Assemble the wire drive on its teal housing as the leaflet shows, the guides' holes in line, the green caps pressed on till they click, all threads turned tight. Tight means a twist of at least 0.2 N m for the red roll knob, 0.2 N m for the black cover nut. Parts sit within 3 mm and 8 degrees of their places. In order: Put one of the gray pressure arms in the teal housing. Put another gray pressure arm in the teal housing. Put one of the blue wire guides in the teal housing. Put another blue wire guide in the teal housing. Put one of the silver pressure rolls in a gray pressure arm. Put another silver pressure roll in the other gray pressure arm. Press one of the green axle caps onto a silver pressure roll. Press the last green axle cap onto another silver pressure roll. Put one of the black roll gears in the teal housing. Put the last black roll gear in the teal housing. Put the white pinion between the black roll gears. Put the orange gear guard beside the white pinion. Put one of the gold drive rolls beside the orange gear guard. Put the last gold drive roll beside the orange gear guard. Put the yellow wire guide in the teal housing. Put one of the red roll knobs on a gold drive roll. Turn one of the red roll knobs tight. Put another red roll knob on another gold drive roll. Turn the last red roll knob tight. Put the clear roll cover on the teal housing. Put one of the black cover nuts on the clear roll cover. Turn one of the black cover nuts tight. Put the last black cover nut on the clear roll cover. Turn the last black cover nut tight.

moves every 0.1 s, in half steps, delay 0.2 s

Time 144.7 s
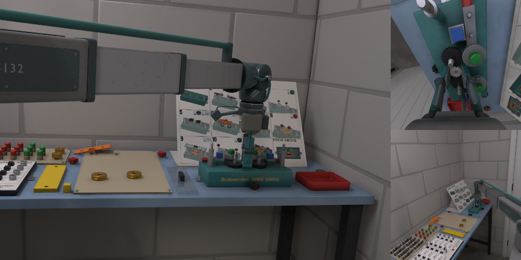C511 R541569512500600500501500600025e524512493

hold
R499486498500494500500
R496468500500490500500
R492438502502480499500
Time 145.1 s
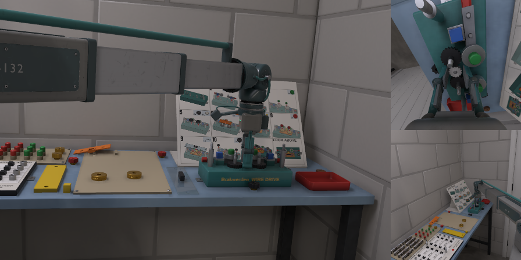C511 R541569512500600500501500600032e524512493

R483412507501472497500
R464398514501464495500
R444400523500458493500
R417426532499456494500
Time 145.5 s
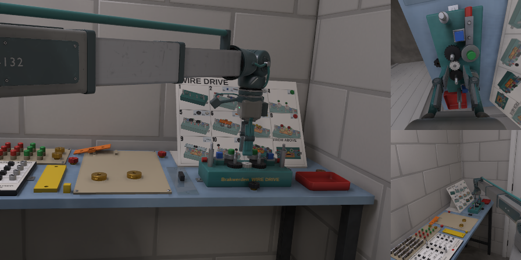C511 R539559513501600501489500599032e523504493

R396454540499454494500
R383486545500454496500
R376508546500454496500
R377520548499456494500
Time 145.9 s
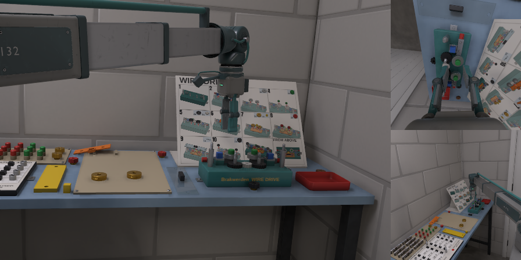C511 R522546519505600501460501592032e505491498

R377526548499456494500
R377524548499456494500
R376524546497454495500
R377524548497454495500
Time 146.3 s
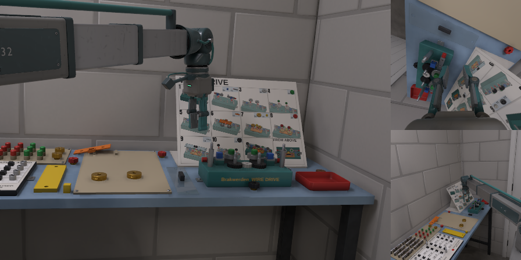C511 R501550528508600502438504578032e484495504

R377524548497454495500
R379524547497456495500
R379524547496456493500
R377524548496456493500
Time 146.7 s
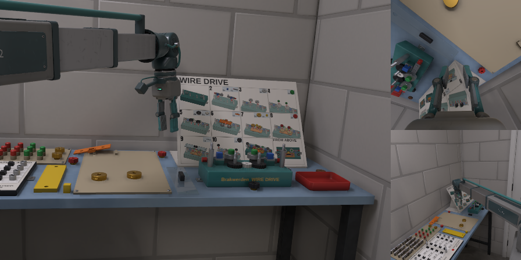C511 R483553535511599503421507561032e469498509

R377524548496454493500
R377524548496454493500
R377524548494456494500
R377524548494456494500
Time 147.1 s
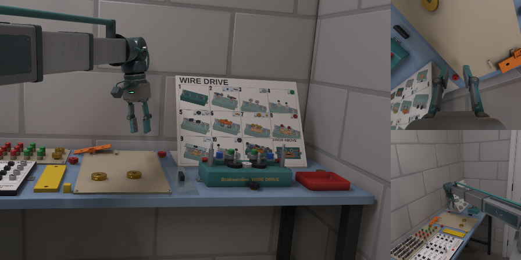C511 R462557543514599504408512538032e450502516

R377524548494456494500
R376524546494456494500
R379526547494456494500
R389528544494458494500
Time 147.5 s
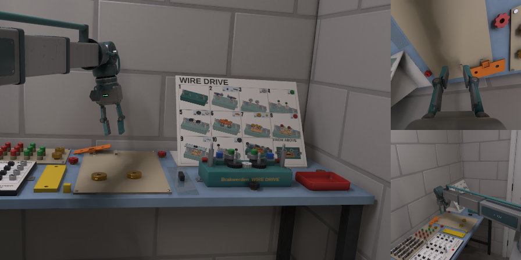C511 R441562551517598504402517512032e430505523

R405532539494464494500
R438534529495476496500
R471536517
R493526508500494500500
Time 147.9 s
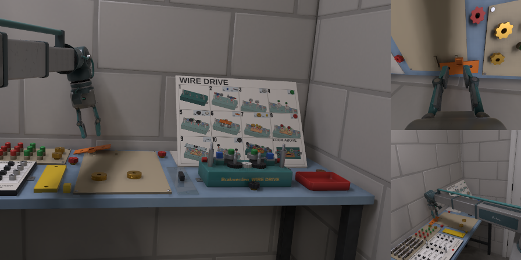C511 R422567558520598505403521488032e412510530

R501516502
hold
R502502499
hold
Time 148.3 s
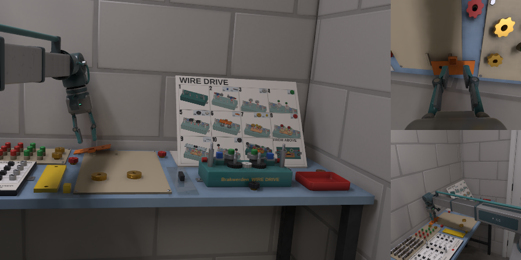C511 R420571560520598505404521484032e408514532

hold
hold
R506512503499502498500
R513524506497504499500
R517532509
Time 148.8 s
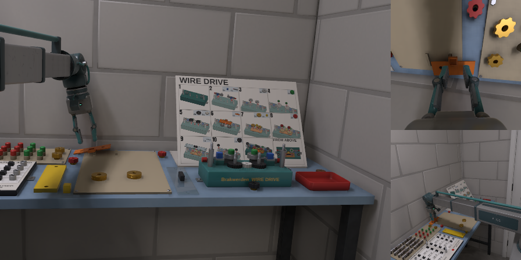C511 R421571560520598506404521484032e408514532

R517530509497504499500
R510522506
R506516503
R503510501
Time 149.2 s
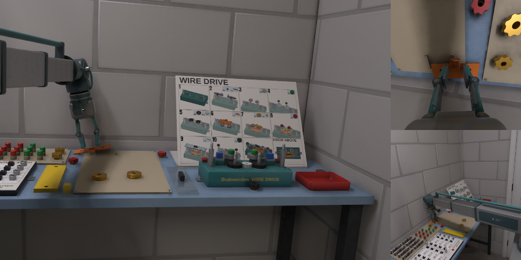C511 R423575561521598504403521486032e410518534

hold
hold
R500502500500500500486
hold
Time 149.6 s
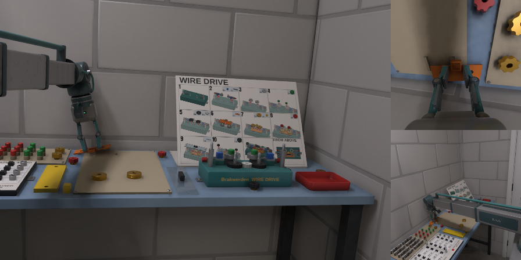C511 R424577561521598503403521486032e411520535

hold
hold
hold
hold
hold
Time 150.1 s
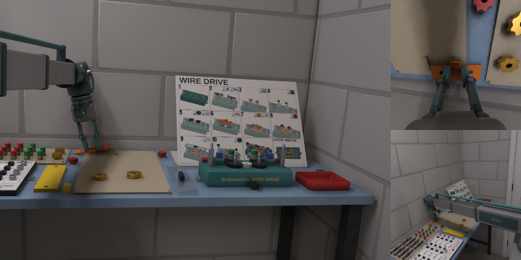C511 R424577561521598504403521486023e411520535

R500502500500500500494
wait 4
R499486498501504502500
R498464497501512502500
R499432494506530503500
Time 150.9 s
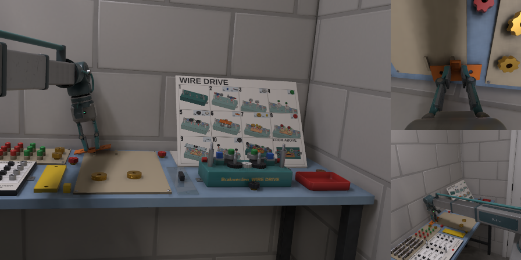C511 R424577561521598504403521486022e411520534

R500406488509550504500
R512392481513566506500
R532390472514574508500
R565410465512578509500
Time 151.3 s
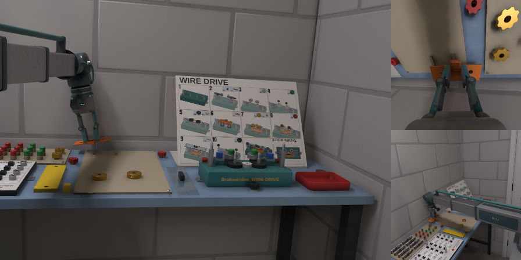C511 R423568561520598504402520501022e411512533

R593434458512580509500
R614462453511580507500
R623480452511580507500
R624490451511580507500
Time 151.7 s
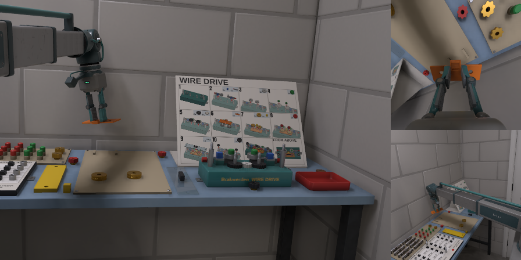C511 R432552555517599503412514545022e420497529

R625494453511582507500
R625496453510582506500
R625496453508582507500
R625496453508580507500
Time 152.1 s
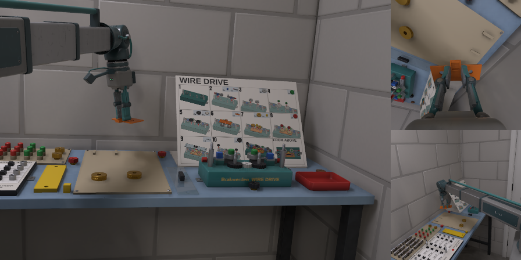C511 R456549546513599502447505585022e445494519

R625496453507580508500
R624496451506580506500
R624496451506580506500
R625496453506582506500
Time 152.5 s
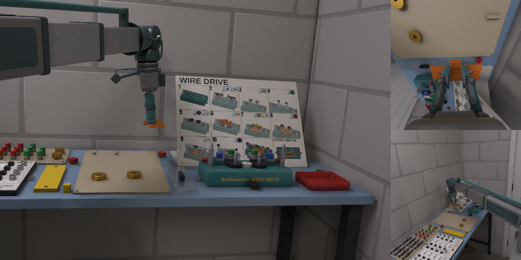C511 R475548539510600502487499599022e461494514

R625496453506582506500
R625496453503582505500
R625496453503580505500
R625496453503580505500
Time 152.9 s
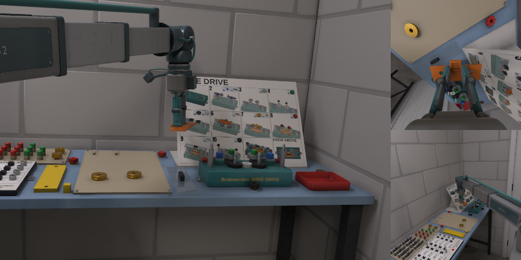C511 R496548530506600501534496594022e481493507

R624498454503580505500
R623502452501582506500
R621510453500580504500
R609526457500576504500
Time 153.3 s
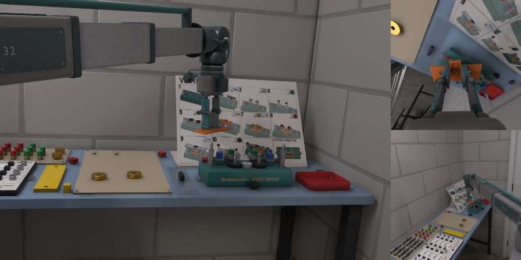C511 R517547522503600501574497567022e502492501

R591540466499566503500
R559546478499546503500
R531544489498524501500
R511530496
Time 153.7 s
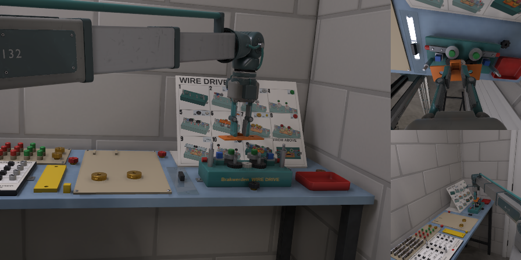C511 R536551515500600500596500528022e520495495

R502516499
hold
hold
hold
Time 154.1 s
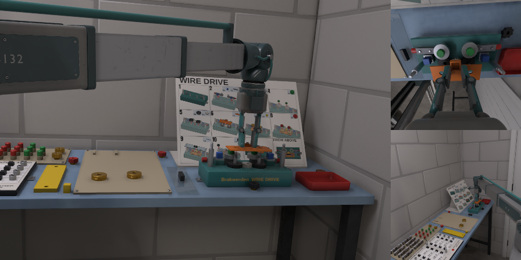C511 R541557513500600500598500518022e524501494

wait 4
R501502502
R502508503
R502512503
R501514502
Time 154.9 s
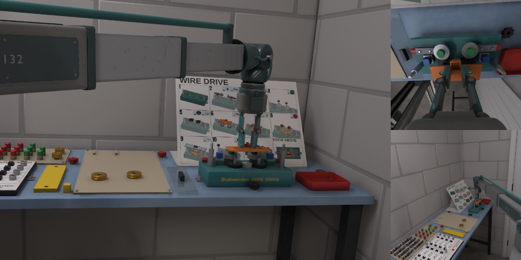C511 R540557513500600500598500518022e524501494

R500514500
R500514500
R500514500
R500514500
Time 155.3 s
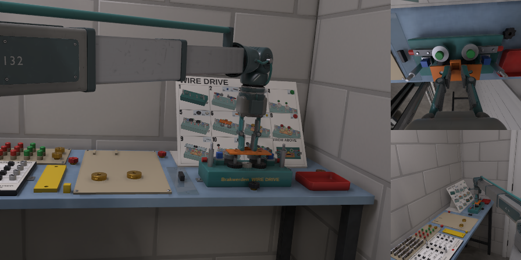C511 R541559514500600500598500518022e525503495

R500512500
R500512500
R500512500
R500514500
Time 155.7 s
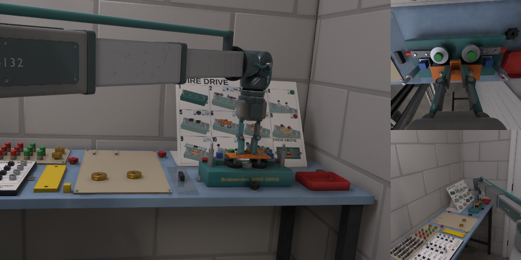C511 R541562514500600500598500518022e525505495

R500514500
R500514500
R500514500
R500514500
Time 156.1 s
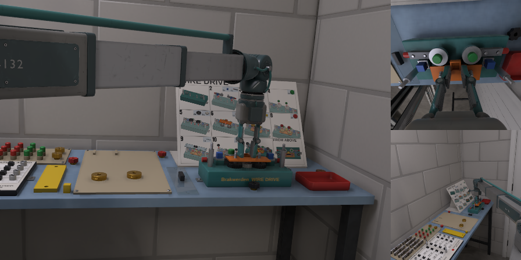C511 R541564514500600500598500518022e525507495

R498512501
R498508501
hold
hold
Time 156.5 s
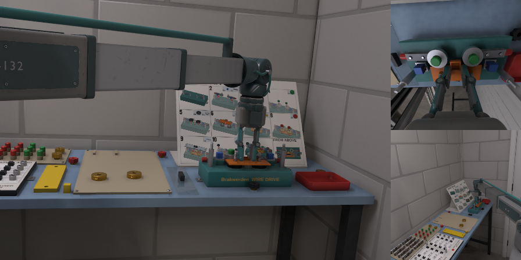C511 R541566514500600500598500518022e525509495

R500500500502500499510
R500500500500500500506
hold
hold
hold
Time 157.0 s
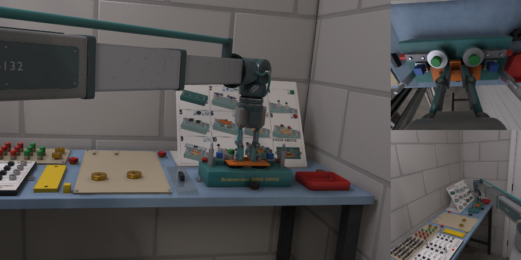C511 R540566514500600500598500518026e524509495

hold
R500482500
R500460500500498500522
R495428499502492499500
R483406498502486499500
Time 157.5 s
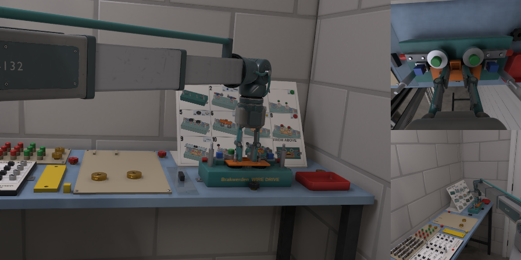C511 R541565514500600500598500518028e524507495

R458398495500482500500
R428406491500480500500
R400442486500478500500
R381482486500478500500
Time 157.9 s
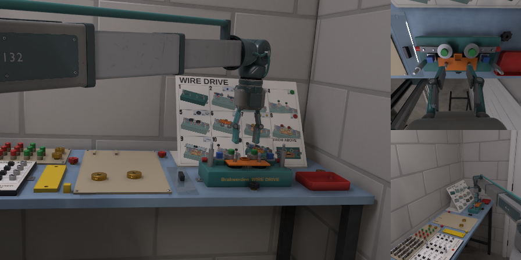C511 R536550514500600500597500526050e519493494

R371518485498476501500
R371538485498478501500
R371544485501478502500
R371546485501478502500
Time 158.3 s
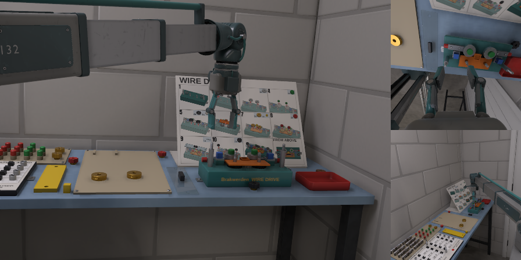C511 R516546511500600500592500538050e499493490

R371546485501478502500
R371548485500476500500
R371550485500478500500
R375550484500478500500
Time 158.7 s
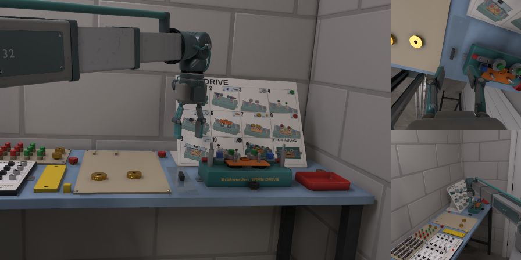C511 R494554509500600500587500550050e479500486

R385550486500480500500
R400552486500482500500
R429548493501486502500
R456542496
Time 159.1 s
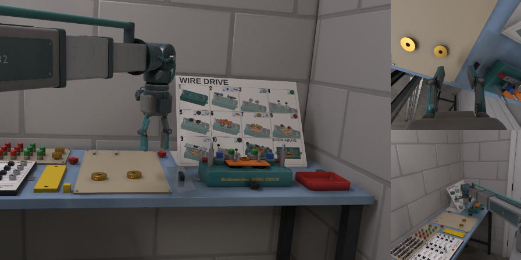C511 R476562506501600500580499560050e465506483

R481528499
R493516500
hold
hold
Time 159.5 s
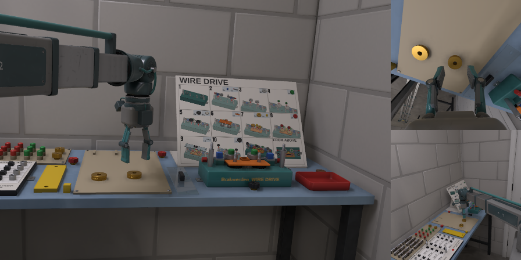C511 R466569505500600501576500564050e456512482

hold
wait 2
R500512500
R500524500
R502532499497500499500
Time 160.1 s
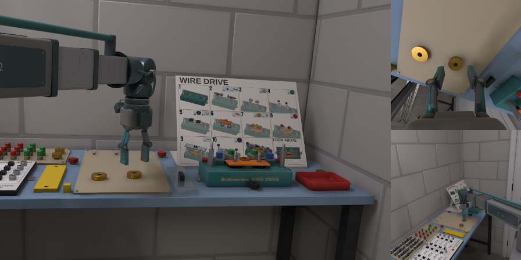C511 R466570505500600501576500564050e456513482

R502530499
R500526500
R500524500
R500520500
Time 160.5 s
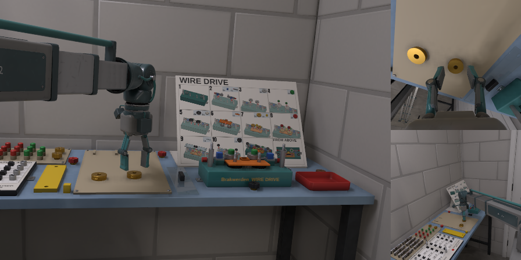C511 R466575505500600500576500564050e456517482

R500514500
hold
hold
hold
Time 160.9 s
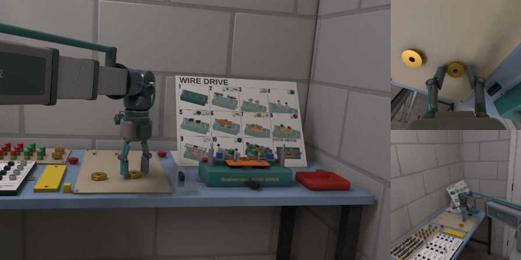C511 R466578505500600500576500564050e456519482

R500500500500500500483
hold
hold
hold
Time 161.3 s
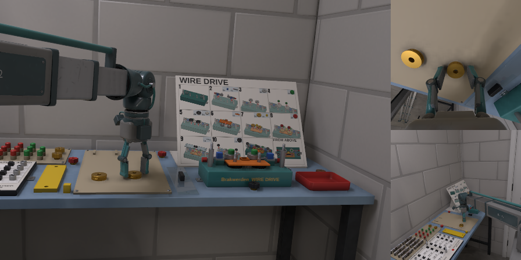C511 R466579505500600500576500564042e456520482

hold
hold
R500500500500500500494
hold
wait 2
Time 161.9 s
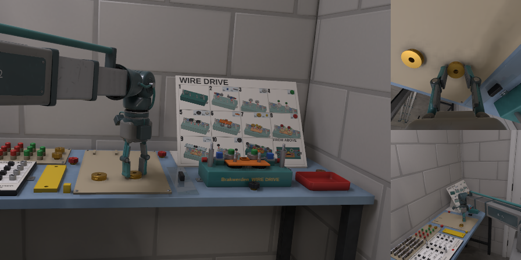C511 R466579505500600500576500564038e456520482

hold
R502482499
R505460501
R520430502
R539412503
R568408505
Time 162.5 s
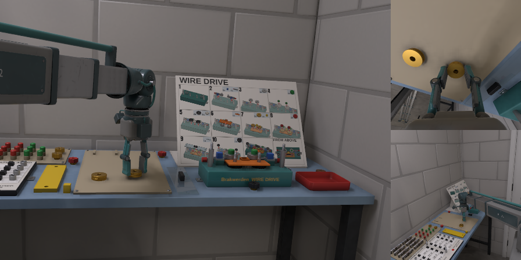C511 R466576505500600500576500564038e457518482

R595416508
R614430510
R626444510500500500500
R629454511
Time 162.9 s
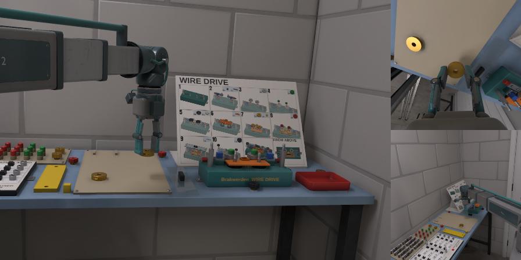C511 R476561506500600500576500565038e465505483

R631456510
R632458512
R633462511
R636470511
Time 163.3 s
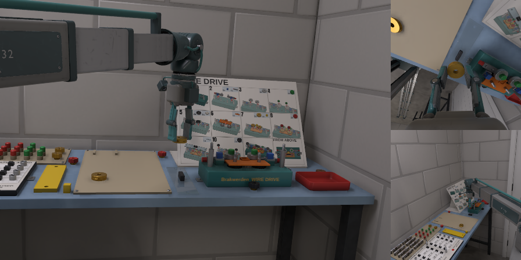C511 R497552508500600500576500565038e485497486

R633484511
R614514510
R590544508
R555556503
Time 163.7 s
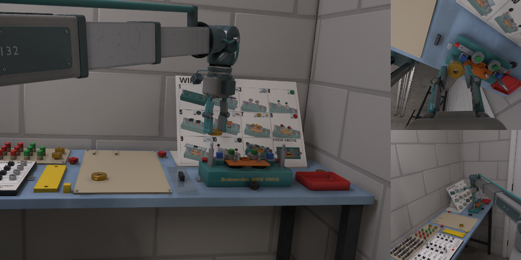C511 R520547509500600500576500565038e506492490

R526550501
R509532499
R502516499
R500506500
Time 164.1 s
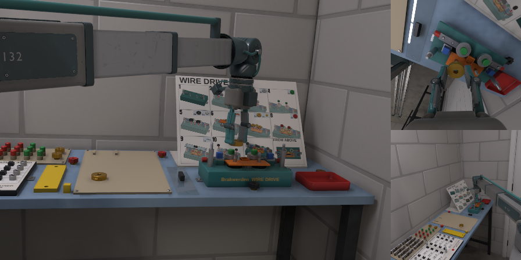C511 R532555510500600500576500565038e517499491

R500502500
hold
hold
hold
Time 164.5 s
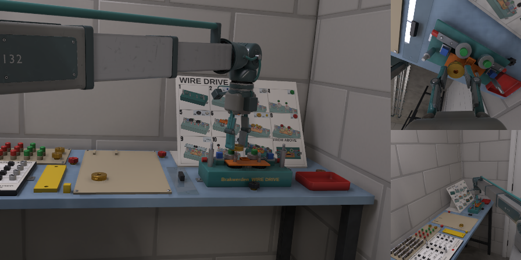C511 R533557510500600500576500565038e517501491

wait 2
R500502500
R500506500
R500510500
R500512500
R500514500
R500514500
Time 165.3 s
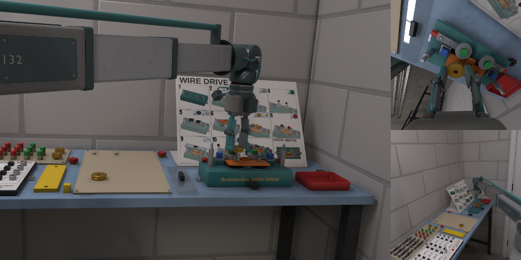C511 R533558510500600500576500565038e517502491

R500514500
R500512500
R500512500
R500512500
